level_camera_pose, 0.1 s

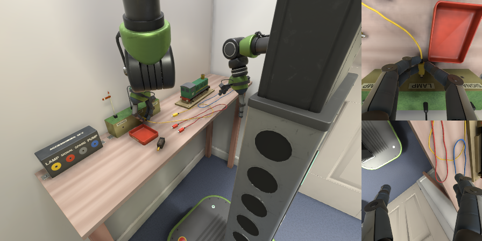R 209 380 703, -7 94 32, -39 -32 86, 126, tips 0 -75 146, 12 74 147, -12 74 147. L -184 419 668, 0 100 0, -68 0 -73, 6, tips 0 12 145, 12 -10 146, -12 -12 147. Base. Camera 464, -3 55 83, 100 5 0
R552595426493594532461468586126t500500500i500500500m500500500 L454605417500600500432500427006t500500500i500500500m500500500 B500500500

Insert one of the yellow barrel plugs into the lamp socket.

L452605419499600500432500427000t500487495i500509496m500510496
